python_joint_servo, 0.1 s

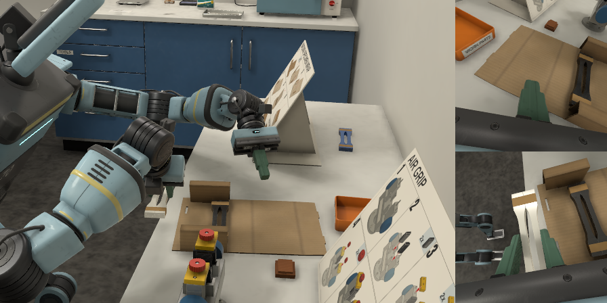R joints 107 41 -52 106 -76 86 -32, 503 -107 98, -6 62 -79, 100 10 0, 29. L joints 107 28 -56 72 -82 59 -39, 709 81 70, 32 -78 -54, -93 -37 -2, 0. Torso joints 256. Base. Camera 770 -1154 640, -11 92 -39, 99 13 2
right.servo_j([1.867, 0.718, -0.905, 1.856, -1.322, 1.503, -0.566])
right.gripper.move(0.029)
left.servo_j([1.864, 0.497, -0.974, 1.256, -1.439, 1.030, -0.678])
left.gripper.move(0.000)
torso.move(0.256)
base.move(0.000, 0.000, 0.000)

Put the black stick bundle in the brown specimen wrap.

right.servo_j([1.866, 0.705, -0.909, 1.860, -1.332, 1.494, -0.554])
right.gripper.move(0.000)
left.servo_j([1.814, 0.523, -0.910, 1.193, -1.392, 0.972, -0.754])
